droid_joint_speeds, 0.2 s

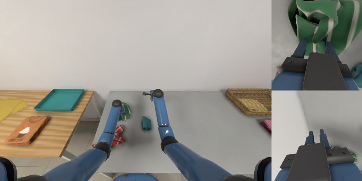R joints -6 28 90 -2 -78 93, 721 -153 973, 64 3 -77, -77 -4 -64, 22. L joints -8 23 78 -2 -90 13, 618 148 823, 21 0 -98, 10 -100 2, 62. Torso joints 668. Base. Head 0 42. Camera 114 0 1600, 74 0 -67, 0 -100 0

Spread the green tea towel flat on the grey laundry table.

[0.00, 0.00, 0.00, 0.00, 0.00, 0.00, 0.76, 0.00, 0.00, -0.01, 0.00, 0.01, 0.00, 0.77, 0.000, 0.000, 0.000, 0.00, 0.00, 0.00]
